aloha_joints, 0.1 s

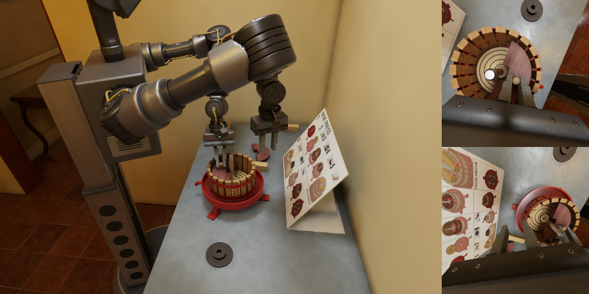R joints 122 27 -126 116 -61 17 -97, 480 -220 258, 0 0 -100, -100 -2 0, 30. L joints 100 -10 -111 111 -45 -4 -76, 333 -131 165, -9 -35 -93, -97 24 0, 15. Torso joints 747. Base. Camera 164 -901 783, 18 80 -57, 96 -26 -7
[1.750, -0.169, -1.935, 1.933, -0.784, -0.066, -1.318, 0.13, 2.129, 0.476, -2.192, 2.023, -1.056, 0.301, -1.695, 0.27, 0.747, 0.000, 0.000, 0.000]

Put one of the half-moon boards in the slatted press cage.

[1.689, -0.177, -1.980, 1.906, -0.765, -0.113, -1.360, 0.00, 2.128, 0.476, -2.192, 2.023, -1.056, 0.301, -1.694, 0.27, 0.747, 0.000, 0.000, 0.000]
